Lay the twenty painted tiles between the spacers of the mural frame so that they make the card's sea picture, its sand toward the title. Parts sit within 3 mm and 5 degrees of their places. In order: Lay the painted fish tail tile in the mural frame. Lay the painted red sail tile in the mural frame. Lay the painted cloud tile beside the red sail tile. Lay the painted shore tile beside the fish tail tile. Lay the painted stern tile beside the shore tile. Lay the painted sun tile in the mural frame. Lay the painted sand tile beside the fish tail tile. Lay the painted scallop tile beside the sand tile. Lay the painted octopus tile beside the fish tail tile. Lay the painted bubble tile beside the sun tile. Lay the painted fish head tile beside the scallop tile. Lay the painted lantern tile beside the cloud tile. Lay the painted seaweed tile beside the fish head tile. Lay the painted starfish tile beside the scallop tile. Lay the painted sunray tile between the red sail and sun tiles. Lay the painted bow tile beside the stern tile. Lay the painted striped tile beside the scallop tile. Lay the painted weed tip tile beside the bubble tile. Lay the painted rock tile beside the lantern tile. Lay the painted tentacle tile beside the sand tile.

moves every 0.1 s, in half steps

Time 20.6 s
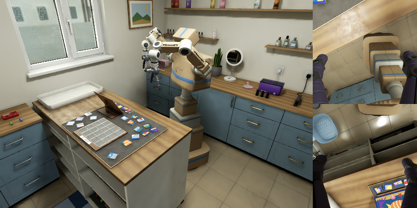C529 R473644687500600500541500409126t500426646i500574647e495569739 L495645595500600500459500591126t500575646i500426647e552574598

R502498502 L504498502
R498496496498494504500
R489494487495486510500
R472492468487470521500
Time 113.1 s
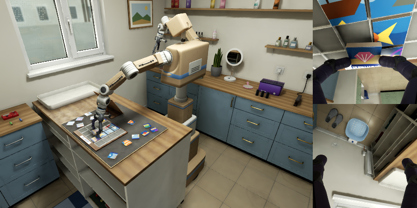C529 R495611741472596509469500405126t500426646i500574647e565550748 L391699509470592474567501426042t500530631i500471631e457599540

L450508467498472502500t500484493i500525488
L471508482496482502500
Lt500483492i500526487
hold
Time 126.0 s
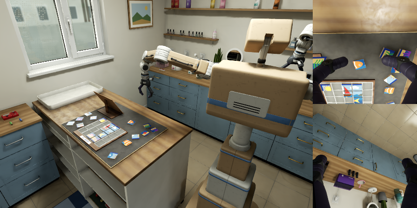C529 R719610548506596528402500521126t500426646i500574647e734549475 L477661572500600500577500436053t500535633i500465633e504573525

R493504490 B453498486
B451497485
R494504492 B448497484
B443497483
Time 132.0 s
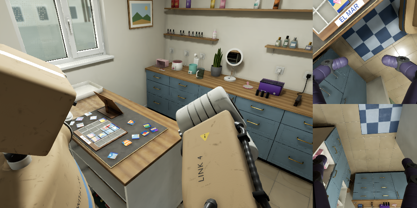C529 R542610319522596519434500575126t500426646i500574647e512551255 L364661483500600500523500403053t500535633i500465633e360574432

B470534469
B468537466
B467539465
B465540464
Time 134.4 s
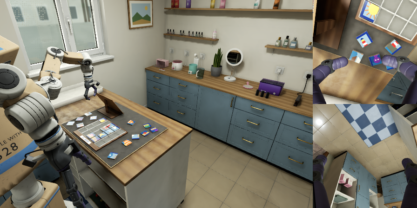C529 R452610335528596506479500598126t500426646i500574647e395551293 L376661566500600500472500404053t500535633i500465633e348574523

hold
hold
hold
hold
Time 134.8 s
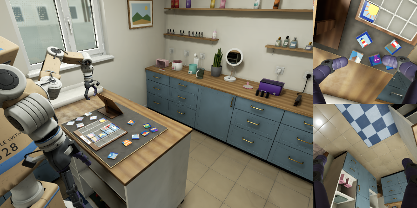C529 R452611335528596506479500598126t500426646i500574647e395551293 L376661565500600500472500404053t500535633i500465633e348574523

hold
hold
hold
L486514497500498500500
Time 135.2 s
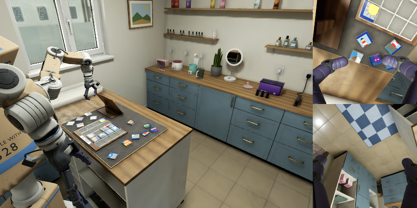C529 R452610335528596506479500598126t500426646i500574647e395551293 L376661565500600500472500404053t500535633i500465633e348574523

L472532496500494500500
L448558495500486500500
L428580495500482500500
L419592493500480500500
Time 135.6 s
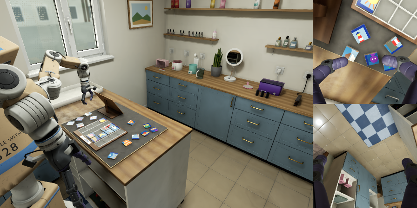C529 R452610335528596506479500598126t500426646i500574647e395551293 L366673565500600499481499402053t500535633i500465633e342580522

L417594491502478500500
L421594491502478500500
L425596493502480500500
L441580494500486500500
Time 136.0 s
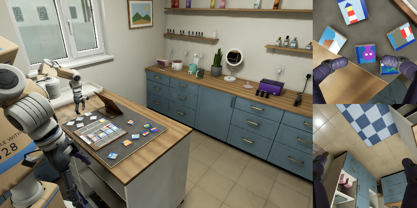C529 R452610335528596506479500598126t500426646i500574647e395551293 L349694563500600500497500400053t500535633i500465633e335593521

L464556494500492500500
L482528497
hold
hold
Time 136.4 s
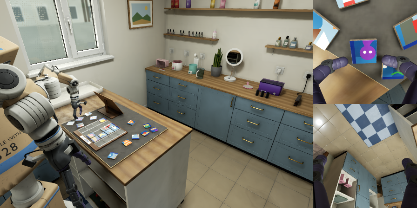C529 R452610335528596506479500598126t500426646i500574647e395551293 L345701563500600499501499400053t500535633i500465633e334598520

hold
L498502498
hold
L498504500
L498506500
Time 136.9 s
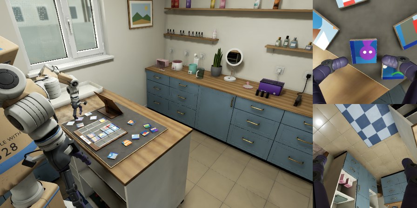C529 R452610335528596506479500598126t500426646i500574647e395551294 L345702563500600500501500400053t500535633i500465633e334599520

hold
hold
L498504498
L498512500
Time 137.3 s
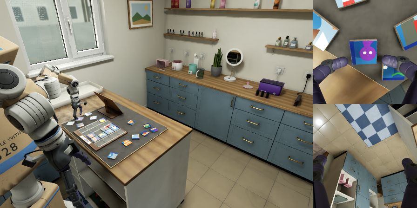C529 R452610335528596506479500598126t500426646i500574647e395551294 L344702563500600500501500400053t500535633i500465633e335599521

L498522502
L500526502
L498524500
L498518500
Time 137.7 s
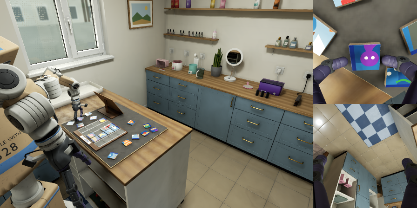C529 R452610335528596506479500598126t500426646i500574647e395551294 L345707563500600499501499400053t500535633i500465633e336603521

L498512498t500495497i500505497
L498506498
L498504498i500505498
Li500504499
Lt500500502i500506498
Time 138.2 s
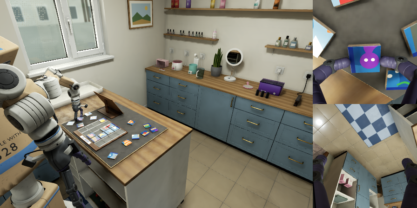C529 R452610335528596506479500598126t500426646i500574647e395551293 L345708563500600500501500400045t500531631i500470631e337604521

hold
Lt500498499i500506498
L498500498t500497498
L498496498
L498488498
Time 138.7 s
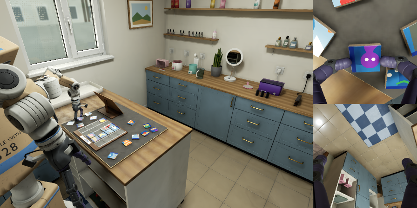C529 R452610335528596506479500598126t500426646i500574647e395551294 L345707563500600499501499400043t500531631i500472630e337604521

L500478498502502500500t500497499i500505499
L509474487502510500500i500506499
L524472474500524500500t500496498i500507498
L551474451500548500500t500495498i500508498
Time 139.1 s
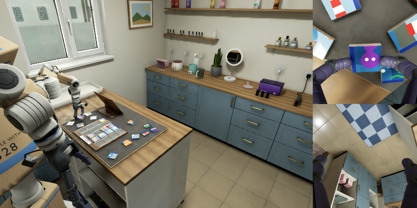C529 R452610335528596506479500598126t500426646i500574647e395551293 L349701560499600500487500401043t500531631i500472631e334598520

L572480431500568500500t500494497i500509497
L581484421498578498500i500510497
L583488421498580498500t500493497i500511496
L585494421498580500500t500491496i500514495
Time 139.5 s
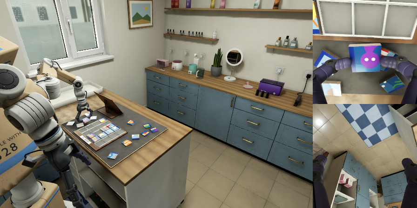C529 R452611335528596506479500598126t500426646i500574647e395551294 L367698543500600501435500424043t500531630i500472631e335590521

L585500421498580500500
L583502419498580500500t500489496i500516494
L581502419498578498500
L583502421498578498500i500518493
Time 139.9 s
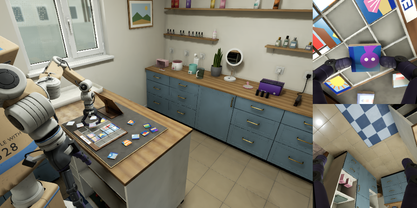C529 R452611335528596506479500598126t500426646i500574647e395551294 L386698526500600500403500474043t500531630i500472631e347589525

L583502421500580500500t500488495e579514521
L585500419500580500500i500519492e585524517
L585502421498578498500t500487495i500520491
L585506421498580498500
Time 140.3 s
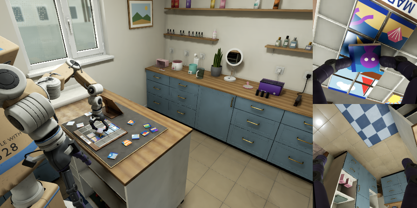C529 R452611335528596506479500598126t500426646i500574647e395551293 L404698509500600500406500533042t500531630i500472631e366593529

L579510425500576500500t500486494i500522490
L558516440500558500500
R496502498 L534518464500534500500t500485493i500523489
L513510483500514498500
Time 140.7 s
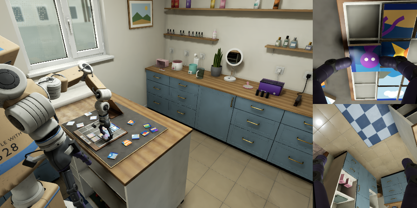C529 R453610335528596506479500598126t500426646i500574647e395551293 L416701498499600500425500566042t500531630i500472631e385598528

L502504496500504498500t500484493i500525488
hold
Lt500483492i500526486
hold
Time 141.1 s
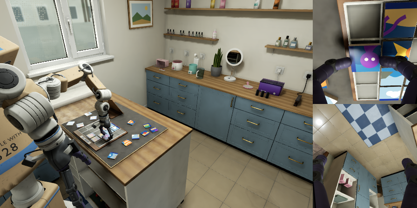C529 R452610335528596506479500598126t500426646i500574647e395551293 L416701498500600500425500566042t500531631i500472631e385599527

Lt500482492i500527486
L498504498t500481491i500528485
L498510498
L498514498i500530484
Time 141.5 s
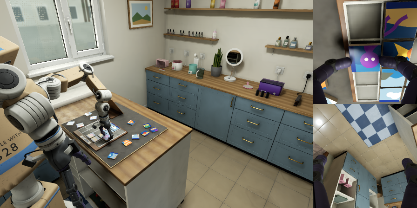C529 R452610335528596506479500598126t500426646i500574647e395551293 L416703498500600500425500566042t500531631i500472631e386599527

L498514498
L496510498
L498508498t500480490i500530483
Lt500489496i500517493
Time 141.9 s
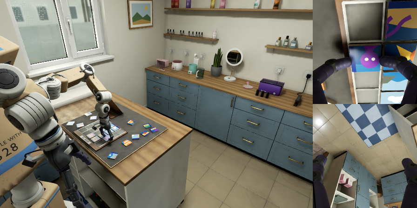C529 R452610335528596506479500598126t500426646i500574647e395551293 L416704498500600500425500566042t500531631i500472631e387600527

Lt500499500i500501500
Lt500502503i500498500
hold
hold
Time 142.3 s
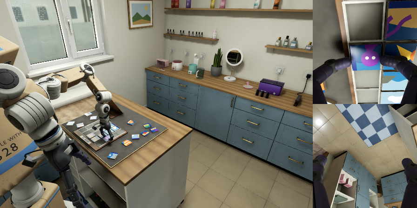C529 R452610335528596506479500598126t500426646i500574647e395551294 L416704498500600500425500566045t500532633i500471631e387600527

hold
L496500500t500501500i500499500
L496496500
L501490492500506500500t500503502i500495502
L507482478500516500500t500501500
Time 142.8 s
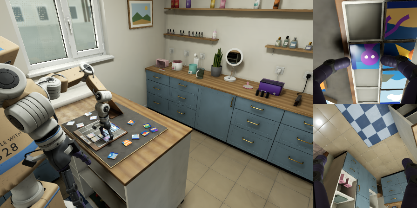C529 R452610335528596506479500598126t500426646i500574647e395551294 L416703498500600500426500567048t500533634i500469632e387599527

L517480453500536500500
L531482426500560500500t500500499i500499501
L540486409500574500500
L540490405502578500500e599516452
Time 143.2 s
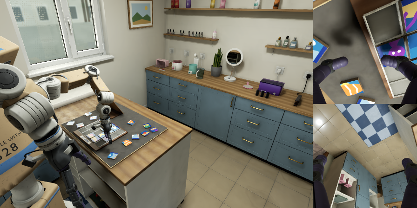C529 R452610335528596506479500598126t500426646i500574647e395551294 L423699484500600500458500591052t500534633i500465634e399602523

L540496405500580500500e599512442
L540506405500578500500e594512434
L535514418500568500500
L523518444500546500500
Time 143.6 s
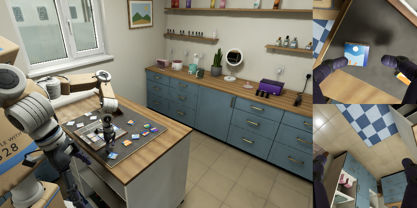C529 R453610335528596506479500598126t500426646i500574647e395551294 L432699465500600500513500599052t500534633i500466634e419606509

L510516469500526500500
L501508488
hold
hold
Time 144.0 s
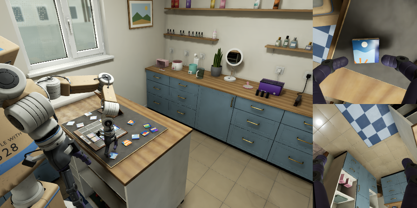C529 R452610335528596506479500598126t500426646i500574647e395551294 L433701461499600500525500597052t500534633i500466634e422608505

hold
hold
L498516500
L496528502
